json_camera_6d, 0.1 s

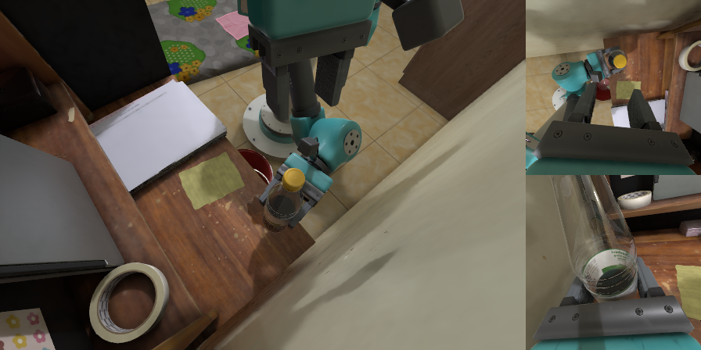R 31 66 445, -64 74 -23, -77 -59 23, 59. L 44 -88 259, 6 66 75, -93 31 -20, 50. Camera 1280, 6 -43 -90
{"right": {"position": [0.031, 0.066, 0.445], "rotation": [-0.039, -0.323, -0.946, -0.770, -0.594, 0.235], "gripper": 0.059}, "left": {"position": [0.044, -0.088, 0.259], "rotation": [0.369, 0.684, -0.629, -0.928, 0.312, -0.205], "gripper": 0.050}}

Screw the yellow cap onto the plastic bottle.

{"right": {"position": [0.021, 0.094, 0.429], "rotation": [-0.023, -0.302, -0.953, -0.859, -0.481, 0.173], "gripper": 0.054}, "left": {"position": [0.044, -0.087, 0.259], "rotation": [0.370, 0.684, -0.629, -0.928, 0.312, -0.205], "gripper": 0.050}}
